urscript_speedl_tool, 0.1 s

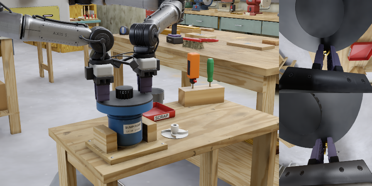R -119 337 1164, 0 100 0, 31 0 -95, 13. L 12 336 1248, 1 100 0, -30 0 95, 13. Base. Camera 526, 0 27 96, 100 2 0

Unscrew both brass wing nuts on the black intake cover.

speedl(in_tool([0.000, 0.000, 0.000, 0.00, 0.00, -2.03]), a=5) # right
rq_move(254) # right
speedl(in_tool([-0.007, -0.005, -0.001, 0.00, 0.00, -2.06]), a=5) # left
rq_move(254) # left
set_base([0.000, 0.000, 0.00])
